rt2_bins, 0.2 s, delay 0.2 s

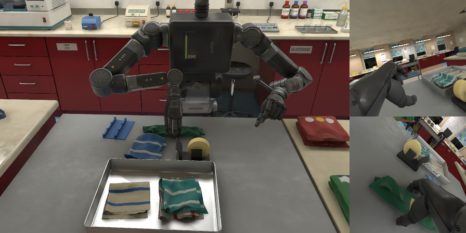R 305 -102 818, -3 0 -100, 100 0 -3, 85, tips 15 -3 125, 21 97 125, 4 97 126, -12 98 122, -27 96 106. L 480 195 966, 57 -53 -63, -74 0 -67, 37, tips 15 -11 124, 15 -83 125, 7 -43 74, -10 -40 66, -21 -39 59. Base. Camera 1390 -91 1520, -86 -2 -51, -2 100 0

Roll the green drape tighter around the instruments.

0 128 128 128 128 128 127 61 128 130 128 128 124 128 128 124 128 128 125 128 128 126 128 128 128 128 128 128 128 156 128 128 128 128 128 128 128 128 128 128 128 128 128 128 128 128 128 128
